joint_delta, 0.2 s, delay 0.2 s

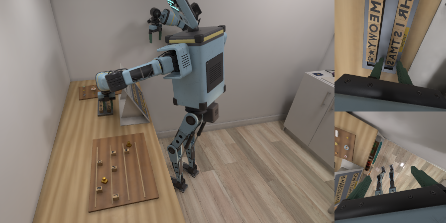R joints 108 34 -72 90 -84 111 -122, 481 -185 357, 0 0 -100, 0 -100 0, 110. L joints 84 71 -97 99 -100 69 -9, 406 438 35, -1 1 -100, -64 -77 0, 36. Torso joints 504. Base. Camera -643 1217 849, 48 -68 -56, -81 -59 2

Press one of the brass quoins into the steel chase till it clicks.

R500499500500500500501500 L524560524529522539436486 B500500500
